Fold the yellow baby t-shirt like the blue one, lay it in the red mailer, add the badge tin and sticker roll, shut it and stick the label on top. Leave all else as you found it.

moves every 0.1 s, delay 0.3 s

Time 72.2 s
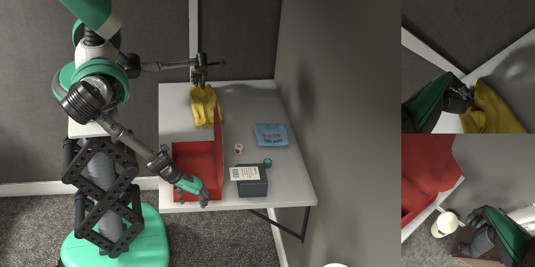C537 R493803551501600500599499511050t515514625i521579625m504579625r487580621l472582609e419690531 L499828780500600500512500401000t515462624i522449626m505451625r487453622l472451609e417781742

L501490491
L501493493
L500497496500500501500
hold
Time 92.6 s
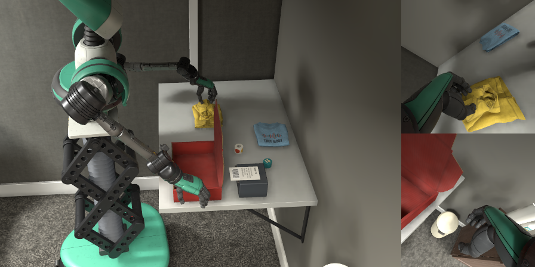C537 R493803551501600500599499511050t515514625i521579625m504579625r487580621l472582609e419690531 L505822733500600500404500472027t515474624i521432626m504432626r487432622l472430609e399783747

L500509500
L500509501
L500507501
L500506500
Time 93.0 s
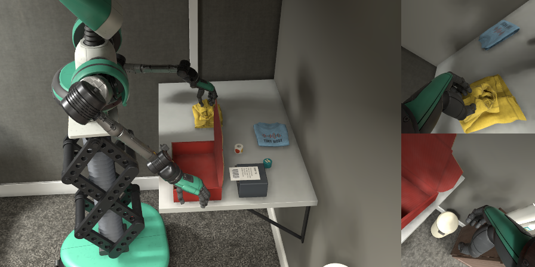C537 R493803551501600500599499511050t515514625i521579625m504579625r487580621l472582609e419690531 L505826733500600500404500473027t515474624i521432626m504432626r487432622l472430609e398783746

hold
hold
hold
L501500500t500497500i500504500m500504500r500503500l500503500
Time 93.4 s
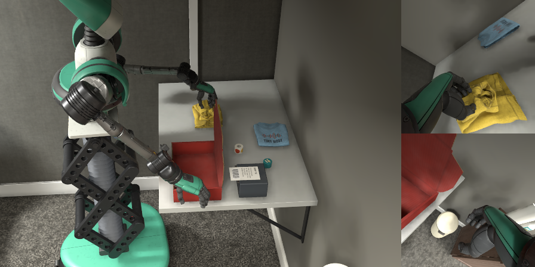C537 R493803551501600500599499511050t515514625i521579625m504579625r487580621l472582609e419690531 L505829734500600500404500473027t515474624i521432626m504432626r487432622l472430609e398784745

L502500501t500495500i500506500m500506500r500505500l500505500
Li500506500m500506500r500505500l500505500
L501499500t500496500i500506500m500506500r500505500l500505500
L501499500t500496500i500506500m500506500r500505500l500506500
L502500500t500496500i500506499m500506499r500505500l500506500
